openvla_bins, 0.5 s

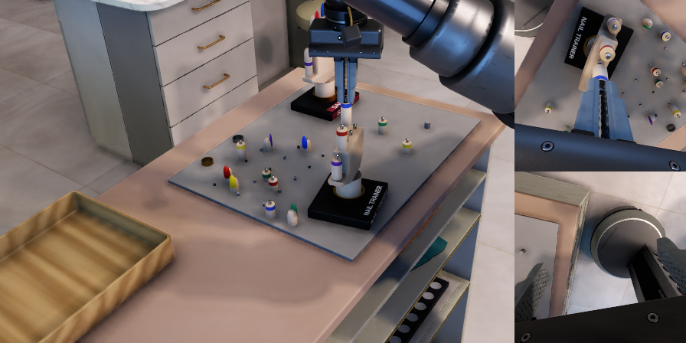R 586 -325 1198, 8 83 56, 97 5 -22, 110. L 146 -128 999, 8 83 56, -96 -8 26, 5. Camera 708, -8 -83 -56

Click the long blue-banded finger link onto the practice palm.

128 128 128 128 128 128 255 130 145 140 128 128 128 0
